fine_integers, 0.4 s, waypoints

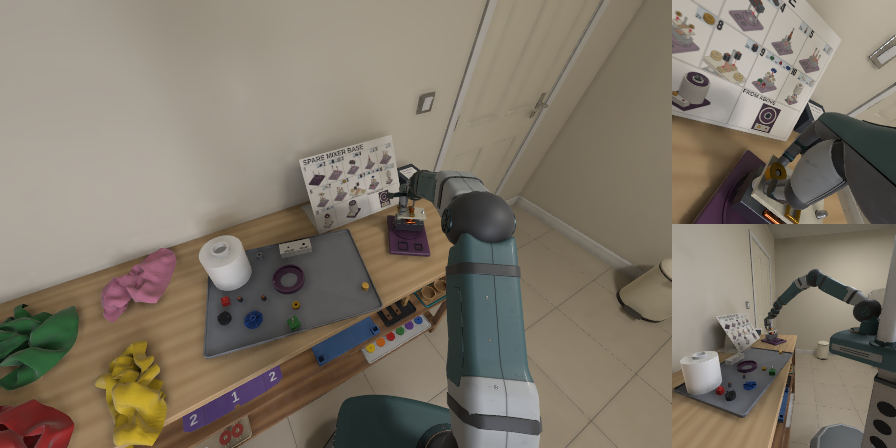R 778 101 128, 2 1 -100, 99 10 2, 9, tips 16 30 124, 15 65 126, 6 44 71. Base. Camera 20 190 780, 69 15 -71, 21 -98 0
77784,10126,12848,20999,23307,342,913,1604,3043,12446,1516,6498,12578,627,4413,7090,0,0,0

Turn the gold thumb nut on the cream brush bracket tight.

77733,10166,12907,21001,23329,353,1405,697,2762,12453,2372,6770,12577,623,4409,7096,-2,0,4
